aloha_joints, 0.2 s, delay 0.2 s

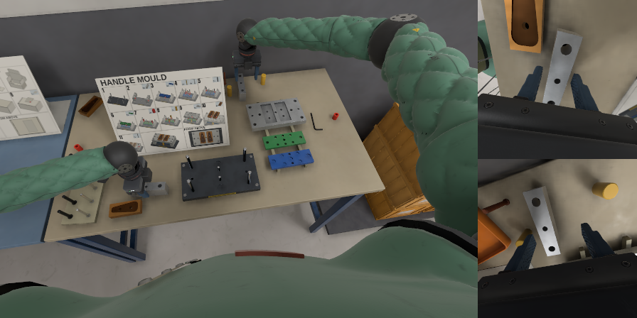R joints 75 26 -99 64 -96 69 -137, 947 -169 934, 0 0 -100, -4 -100 0, 75. L joints 41 60 -80 125 51 -78 153, 498 259 896, 0 0 -100, 100 -7 0, 48. Torso joints 913. Base. Head -9 60. Camera 132 -8 1655, 49 -8 -87, -15 -99 0
[0.721, 1.044, -1.397, 2.183, 0.883, -1.356, 2.675, 0.43, 1.307, 0.450, -1.731, 1.113, -1.675, 1.208, -2.396, 0.68, 0.913, 0.000, 0.000, 0.000, -0.154, 1.041]

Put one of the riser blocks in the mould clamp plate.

[0.711, 1.038, -1.399, 2.171, 0.874, -1.345, 2.673, 0.07, 1.307, 0.450, -1.731, 1.113, -1.675, 1.208, -2.396, 0.68, 0.913, 0.000, 0.000, 0.000, -0.153, 1.040]
